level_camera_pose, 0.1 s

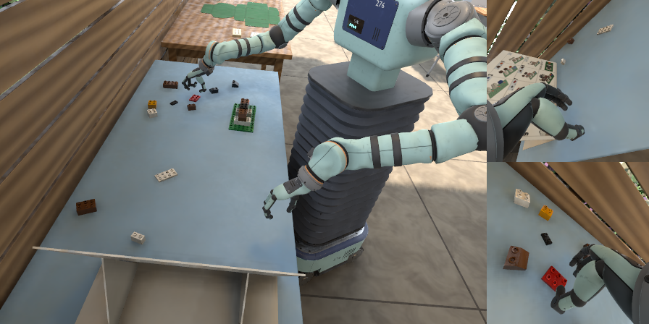R -150 674 1234, 5 100 -6, -95 7 31, 27, tips 13 12 91, 13 67 91, 5 37 62. L 146 617 544, 0 100 0, 96 0 29, 41, tips 12 -12 104, 18 -66 105, 3 -66 106. Base. Camera 1448, 6 65 76, 100 -9 0
R463668558505600494405507531027t500500500i500500500m500500500 L536654386500600500596500529041t500500500i500500500m500500500 B500500500

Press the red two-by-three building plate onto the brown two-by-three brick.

R462668559505600494405506531027t500501500 Li499500500
